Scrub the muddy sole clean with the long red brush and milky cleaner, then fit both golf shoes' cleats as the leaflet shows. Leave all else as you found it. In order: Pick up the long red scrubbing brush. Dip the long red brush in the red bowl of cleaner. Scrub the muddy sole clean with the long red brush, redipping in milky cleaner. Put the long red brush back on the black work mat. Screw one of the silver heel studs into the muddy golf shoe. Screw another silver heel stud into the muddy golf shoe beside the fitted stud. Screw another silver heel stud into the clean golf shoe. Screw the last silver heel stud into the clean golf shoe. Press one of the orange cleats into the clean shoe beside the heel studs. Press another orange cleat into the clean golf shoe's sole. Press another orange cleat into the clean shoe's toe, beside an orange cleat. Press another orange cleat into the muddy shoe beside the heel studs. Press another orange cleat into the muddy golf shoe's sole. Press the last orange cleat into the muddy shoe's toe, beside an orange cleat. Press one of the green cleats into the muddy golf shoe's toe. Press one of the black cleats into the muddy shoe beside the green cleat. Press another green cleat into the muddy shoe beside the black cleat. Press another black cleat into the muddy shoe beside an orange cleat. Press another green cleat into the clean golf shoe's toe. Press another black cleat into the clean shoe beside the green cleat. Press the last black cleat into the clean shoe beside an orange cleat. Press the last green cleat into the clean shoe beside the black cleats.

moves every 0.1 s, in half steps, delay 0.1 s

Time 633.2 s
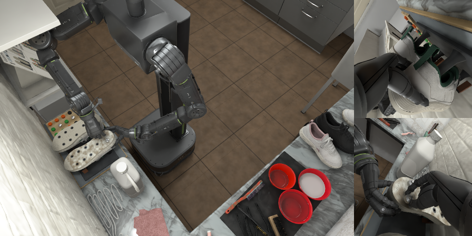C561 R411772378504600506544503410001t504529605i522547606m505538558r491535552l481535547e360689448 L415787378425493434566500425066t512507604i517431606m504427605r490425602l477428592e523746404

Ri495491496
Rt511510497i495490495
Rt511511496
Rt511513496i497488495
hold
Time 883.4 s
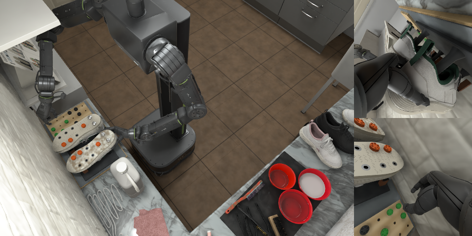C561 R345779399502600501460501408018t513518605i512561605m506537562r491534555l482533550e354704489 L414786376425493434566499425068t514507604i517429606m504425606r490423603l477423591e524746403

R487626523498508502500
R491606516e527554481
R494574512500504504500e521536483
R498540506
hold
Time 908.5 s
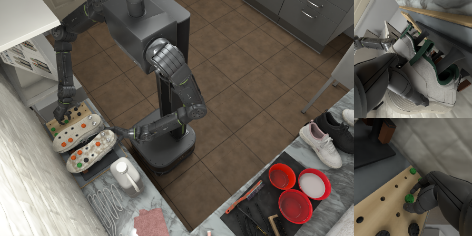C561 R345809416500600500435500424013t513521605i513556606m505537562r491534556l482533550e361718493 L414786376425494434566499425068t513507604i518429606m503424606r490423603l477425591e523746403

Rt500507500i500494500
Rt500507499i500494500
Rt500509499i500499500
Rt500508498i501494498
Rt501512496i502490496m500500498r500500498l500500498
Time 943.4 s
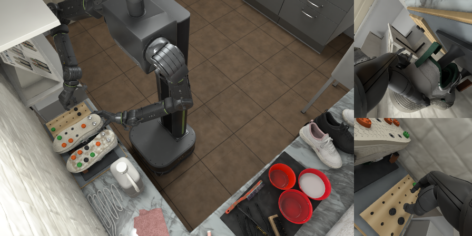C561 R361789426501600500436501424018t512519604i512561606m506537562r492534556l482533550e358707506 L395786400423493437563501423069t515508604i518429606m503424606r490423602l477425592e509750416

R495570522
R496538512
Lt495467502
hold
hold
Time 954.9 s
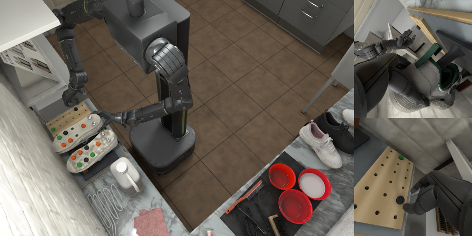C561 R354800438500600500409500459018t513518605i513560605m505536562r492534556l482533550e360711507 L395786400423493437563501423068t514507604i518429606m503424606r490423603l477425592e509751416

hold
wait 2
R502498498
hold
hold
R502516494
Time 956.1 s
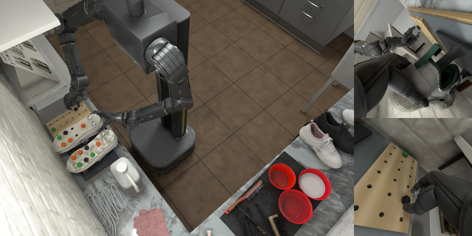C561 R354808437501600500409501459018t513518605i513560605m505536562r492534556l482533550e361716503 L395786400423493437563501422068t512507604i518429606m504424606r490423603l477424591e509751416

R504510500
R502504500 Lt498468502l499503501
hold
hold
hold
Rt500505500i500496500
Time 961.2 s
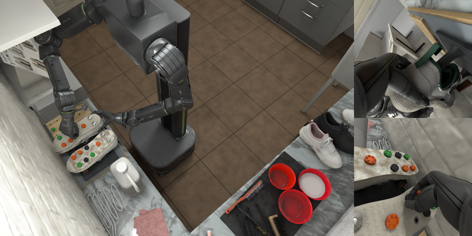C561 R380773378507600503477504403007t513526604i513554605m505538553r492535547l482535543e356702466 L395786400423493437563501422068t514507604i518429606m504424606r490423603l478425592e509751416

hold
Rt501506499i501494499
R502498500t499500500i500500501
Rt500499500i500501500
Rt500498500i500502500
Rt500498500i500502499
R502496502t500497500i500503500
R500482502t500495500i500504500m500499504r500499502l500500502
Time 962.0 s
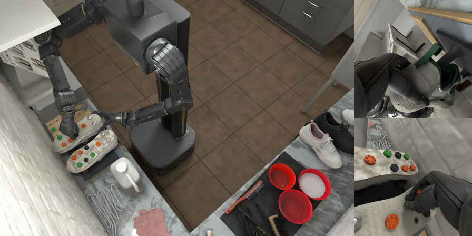C561 R380773378507600503477505403011t513523605i513557605m505538553r492535547l482535543e356702466 L395786400423493437563501422068t514507604i518429606m504424605r490423603l478425592e509751416

R500468504m500499506r500499505l500499503
R503468520m500499507l500498505
R505480536m500500505
R507496534m500500504r500500502l500500502
R505510522m500500502r500500502l501500501
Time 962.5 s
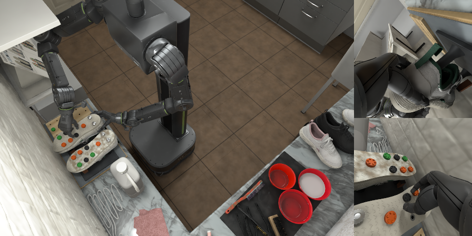C561 R380769382507600503477504403017t513519605i513561606m505536560r492534552l482533548e354700470 L395786400423493437563501422068t514507604i518429606m504424605r490423603l478425592e509751416

R504518508m500500502l501500501
R504522502r500500502
R504522500l500500502
R504528504
Rl500500501
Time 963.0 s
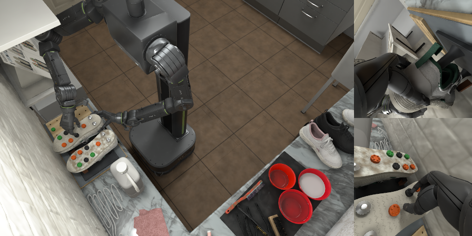C561 R381771383507600502477503403017t513518605i513560605m505536562r492534555l482533550e355702470 L395786400423493437563501423067t516507604i518429606m505425605r490424603l478425592e509751416

R500524506
Ri499502501 Lt492467501m500509499
hold
hold
R496500506
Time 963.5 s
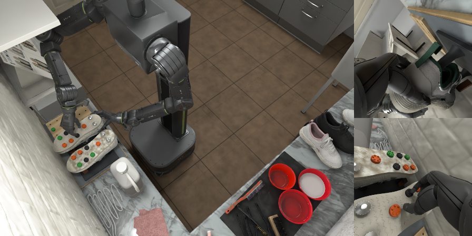C561 R381771383507600500477502403016t513518605i513559604m505536562r492534555l482533550e355702471 L396786400423493437563502423067t516507604i518429606m504425605r490424603l478425592e508751417

R488480508508502500500i499503502
R459468520506510500500e485466519 Lt491467501i500518498l501501500
R427464531502518502500i499502501e481464539
R406468544500526504500i500499500e480464557
R394476550500530504500i500498499
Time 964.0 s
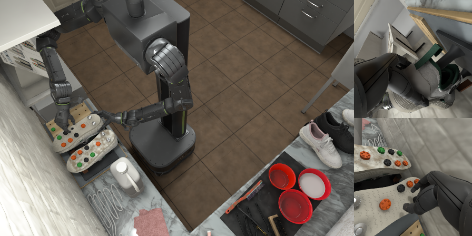C561 R371766387506600502469504405018t513518605i512563606m505536562r492534555l482533550e352697477 L395786400423493437563501422068t513507604i519429606m504424605r490423602l478424591e509750416

R388482550500530506500 Li499517498l499503501
R386486550500530506500
R386496548500532506500
R392512546500532506500
R405546538500528506500
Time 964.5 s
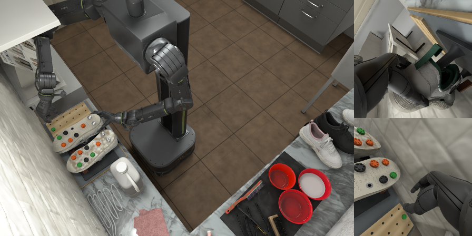C561 R346764398503600501448502415017t513518605i512561606m505536562r492534555l482533550e350694488 L395786400423493437563501422068t513507604i518429606m504424605r490423602l478425592e509750416

R423576527500522504500e508530496
R441602518498518504500e513546481
R454614512498516504500 Lt495467502m499509499l499502501
R464618509498514504500
R470618513500510504500
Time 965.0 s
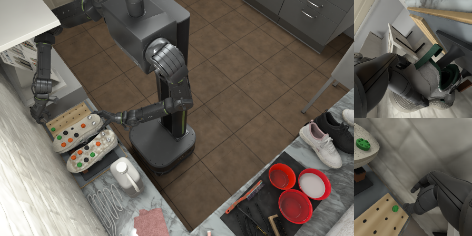C561 R332784402502600500437501423017t513518605i512561606m505536562r492534555l482533550e353703485 L395786400423493437563501422068t512507604i518429606m504424605r490423603l477424592e509751416

R479604517
R487584517
R496550512 Lt497468502
R500524506
hold
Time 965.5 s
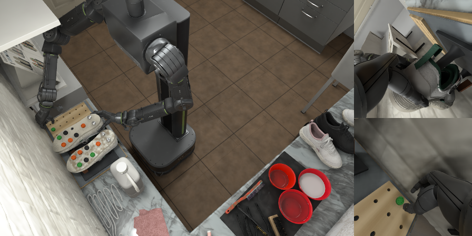C561 R329800405501600500435501424017t513518605i512561606m505536562r492534555l482533550e358712482 L395786400423493437563501422068t512507604i518429606m504424606r490423603l477424591e509751416

hold
hold
R506514496t500502500i500498500
R510530492t500501500
R510540492
R506538496
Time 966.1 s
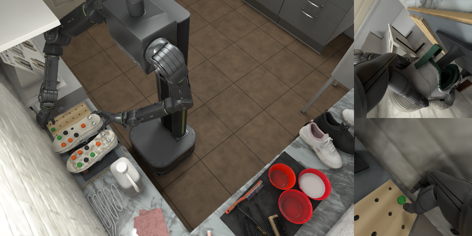C561 R329804404500600500435500424016t513519605i513559606m505536562r492534555l482533550e360715479 L395786400423493437563501422068t512507604i518429606m504424606r490423603l477424591e509751416

R504528498e513514479
R502520502e509510484
R502510500e506504490
Re502504496 Lt498468502
hold
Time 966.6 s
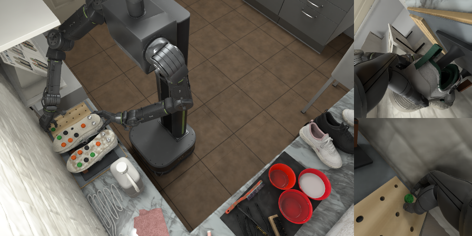C561 R330809404500600500435500424015t513519605i513559606m505536562r492534555l482533550e361717477 L395786400423493437563501422068t512507604i518429606m504424606r490423603l477424591e509750416

hold
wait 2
Rt500506500i500494500
hold
Ri501494500
Rt500505500i501493500
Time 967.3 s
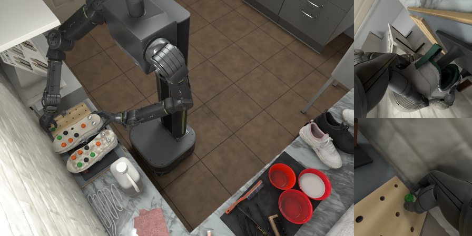C561 R330809404500600500435500424009t513523605i512555606m505536562r492534555l482533550e361717477 L395786400423493437563501423068t513507604i518429606m504424606r490423603l477424592e509751416

Rt500504499i501494499
Rt500509497i501490497m500500498r500500499l500500498
Rt501513496i502487495m500500497r500500497
Rt501513496l501500498
R504492500t501514496i502487496m500500497l501500498
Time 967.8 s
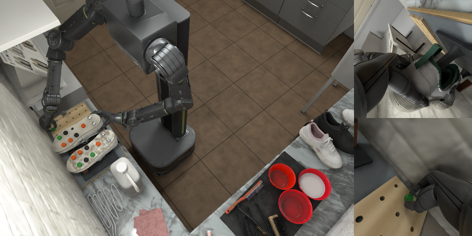C561 R330809404500600500435500424008t513524605i513553606m505536560r492534553l482533548e361717477 L395786400423493437563501423068t513507604i518429606m504424606r490423603l477424592e509751416

R502480500m500500497r500500498
R504454500r500500498l500500498
R506422496
R514394491t502514496m500500497r500500498l500500498e463438533
R520374487500494498500
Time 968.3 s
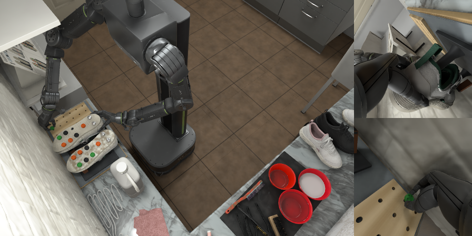C561 R330801403500600500435500424007t512525605i513553606m505536557r492534551l482533546e357712481 L395786400423493437563501423068t513507604i518429606m504424606r490423603l477424592e509751416

R527364485500488498500
R533362485502482496500m500501498r500501498l500501498
R543364482502478496500
R557374476502474494500e478428513
R577400467502470494500e486446495 Lt499468502r500505501
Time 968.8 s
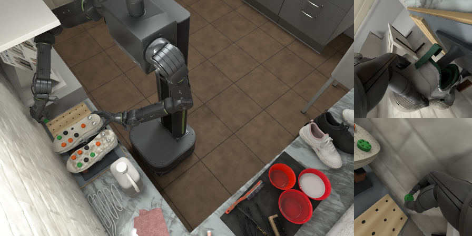C561 R336773400501600500443501418008t513525605i513553606m506537553r492535548l482534543e351696488 L395786400423493437563501423068t513507604i518429606m504424606r490423603l477424592e509751416

R600440456502466494500t502513496m500500499r499501499l500501499e493468472
R620478447502462494500e500494454
R630504443502462492500e506508440
R622512445502464494500 Lr500503500
R604512454500470494500
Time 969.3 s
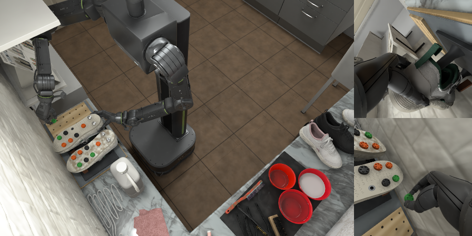C561 R358764390505600502465504406008t514525604i513553606m506537552r491536547l482535543e351694479 L395786400423493437563501423068t514507604i518429606m504424606r490423603l477424592e509750417

R575508469500478496500
R541504484
hold
hold
hold
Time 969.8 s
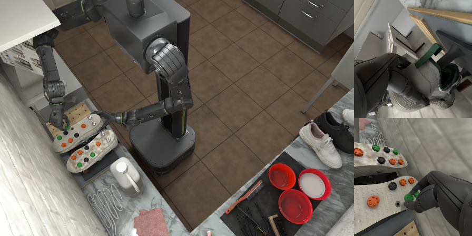C561 R370766385507600503477505403008t514525604i513553606m506537552r491536547l482535543e352695474 L395786400423493437563501423068t514507604i518429606m504424606r490423603l477424592e509750416

Lt497468502r500504500l501503501
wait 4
R508514510498500498500
R515530517
R517538519
R513536514
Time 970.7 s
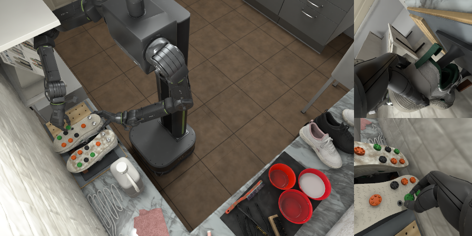C561 R371769387507600502476504403008t514525604i513553606m506537552r491536547l482535543e352698476 L395786400423493437563501423068t514507604i518429606m504424606r490423603l477425592e509750417

R508526506 Lt496468502r500505500
R504516502
R502508500
hold
hold
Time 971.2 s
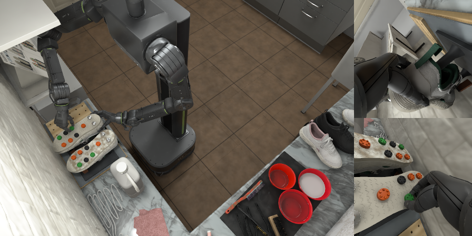C561 R372773388508600502477504403008t514525605i513553606m506537552r491536547l482535543e353700476 L395786400423493437563501423068t513507604i518429606m504424606r490423603l477424592e509750416

hold
R502498500t500507498i501493498
Rt500501500i500500501
Rt500499500i500501500
Rt500498500i500502500
Rt500498500i500502499
R502496500t500497500i500503500
R500482500t500495500i500506500m500499504r500500502l500499503
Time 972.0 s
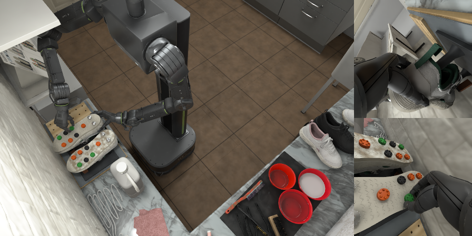C561 R372773388508600502477504403012t514522605i513556606m506537552r491536547l482535543e353700476 L395786400423493437563501423068t513507604i518429606m504424606r490423603l477424592e509750416

R500468504i500505500m500499506r500499503
R505468522t499498500m500498506r500499506l500498505e489476520
R510480540t499499500m500500505r500499505l500499503
R509498538m500500504r500500503 Lt496468502m501510500r501505500l499503501
R507508522i500499500m500501503r500500502l501500501
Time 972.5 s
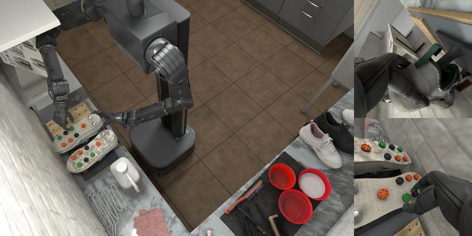C561 R372769391507600502477504403018t513518605i513561606m506536559r491534553l481533547e352697480 L395786400423493437563501423068t513507604i518429606m504424606r490423603l477424592e509751416

R504518510500500498500r500500502l501500501
R504522504l501500501
R506524504m500500501l500500501
R506526504i500501500l500500502
R506526506r500499501
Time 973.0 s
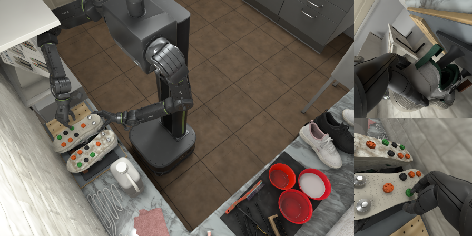C561 R373771393508600501477503403017t513518605i513559605m506536562r491534555l482533549e352699482 L395786400423493437563500422068t512507604i519429606m505424606r491422603l477424592e509750416

hold
Ri500503501
hold
Lt498468502m499510499l501503501
Ri501504502
R504512502
R502492500
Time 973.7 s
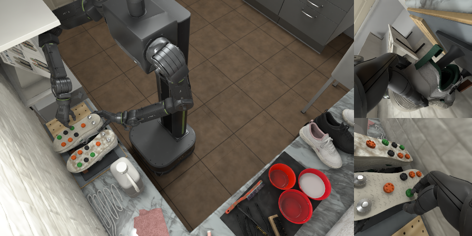C561 R373771393508600499476501403017t513518605i512559604m506536562r491533556l482533550e352699482 L395786400422493437563500422068t512507604i519429606m505424606r491422603l477424591e509751416

R506466510i501505502 Lt499468502r499505501l501503501
R513438526
R522414545i499500500 Lt499484503i499509500m500505500r500503500l501502500
R528410563i500497499e488448556 Lt499500500i501500500m501500500r501500500l499500500
R533410571 Lt499501499i500499500m500499500r501499500l500499500
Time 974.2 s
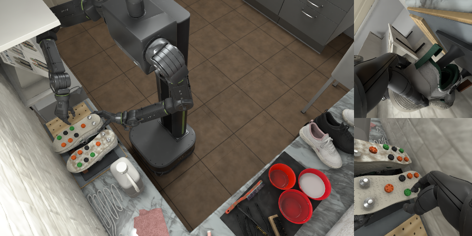C561 R375761398508600501476503403019t513518605i513563606m506536562r491533556l482533550e350693488 L395786400423493437563501422069t513508604i518428606m504424606r490423603l477425592e509751416

R533412573i500498499 Lt498501499i500499500m500498500r501498500l500498499
R533418569 Lt498502499i500498500m500497500r500497500l500497499
R530428561 Lt498503498i500497500m500497500r500496500l500497499
R524446547 L514500509t498508495i500486499m500487498r499487498l499490495
R515468527 L537502529t500516490i500477494m499482495r499486496l500484490
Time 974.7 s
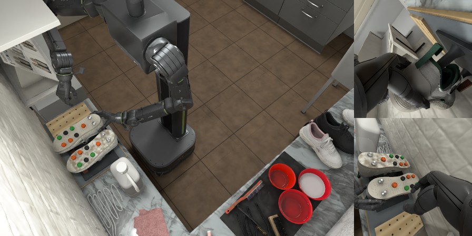C561 R381744412508600501476503403018t513518605i513560605m506536562r491533556l482533550e350685502 L395786400423493437563501422076t512511602i518425606m504420606r491418603l477421590e509750416

L564506550t500513492m499485495r499488496
L587506569t500506496i499490495m499491496r499492496l499489492
L602492562t500498501i500493496
L607466536l499496497
L606440502t501497503l500498498
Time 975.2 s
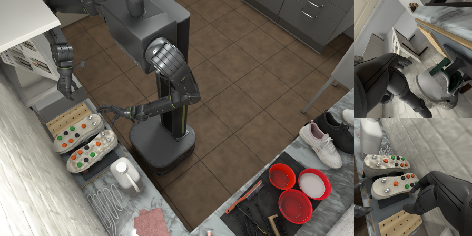C561 R382742414508600502477504403018t513518605i513560605m506536562r491533556l482533550e350684503 L410786410423494437563501422081t512523596i518406602m503402601r489403598l477407582e523744425

L601420474t502497502i500496497l500498498e611446478
L591416463t502497502
L579422461t500497501l499497498
L557440472
hold
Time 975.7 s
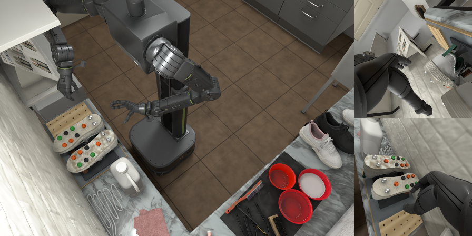C561 R382742414508600502477504403018t513518605i513560605m506536562r491533556l482533550e350684503 L429770405422494437563500422081t514519599i518404601m503402601r489402598l477406581e544733420

Lt499500500l500499499
L504496498
hold
hold
hold
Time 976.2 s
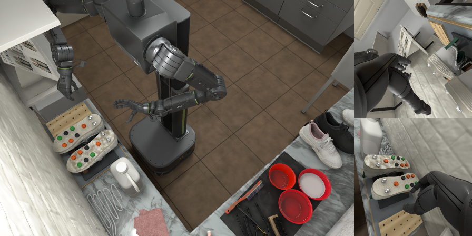C561 R382742414508600502477504403018t513518605i513560605m506536562r491533556l482533550e350684503 L432767404423493437563501422081t512518599i518404601m503402601r489402598l477404580e545732419

hold
L502500500
hold
hold
hold
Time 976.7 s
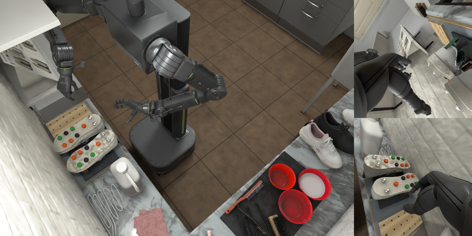C561 R382742414508600502477504403018t513518605i513560605m506536562r491533556l482533550e350684503 L432768404423493437563501422081t512518599i518404601m503402601r489402598l477404580e545732420

hold
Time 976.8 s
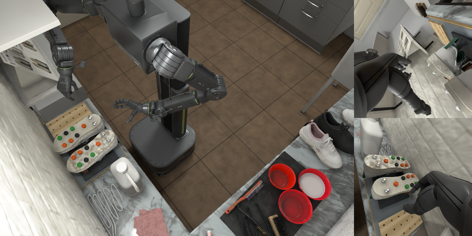C561 R382742414508600502477504403018t513518605i513560605m506536562r491533556l482533550e350684503 L432768404423493437563501422081t512518599i518404601m503402601r489402598l477404580e545732420

hold
L502500500
done
